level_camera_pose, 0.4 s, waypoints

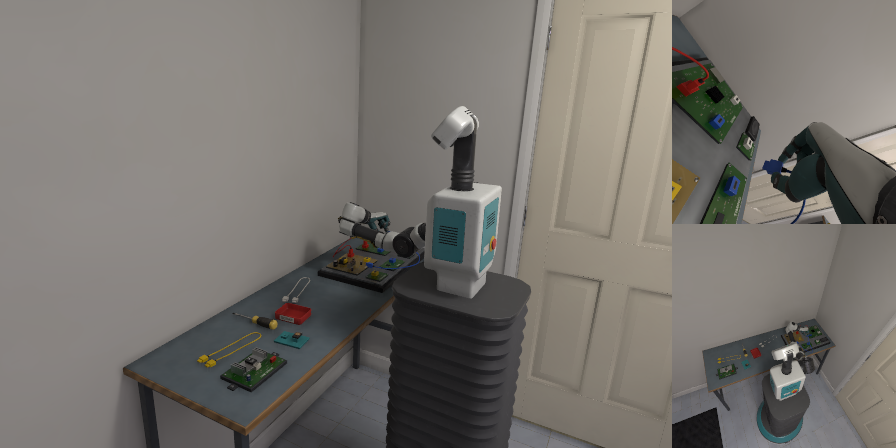R 224 713 2042, 57 82 1, 50 -36 79, 6, tips 16 32 124, 16 61 125, 6 45 62, -10 43 56, -22 42 51. Base. Camera 888, 0 31 95, 100 -1 0
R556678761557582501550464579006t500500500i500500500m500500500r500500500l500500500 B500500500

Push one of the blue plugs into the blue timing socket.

R559696759557581486553477582000t503530488i505471486r500500499
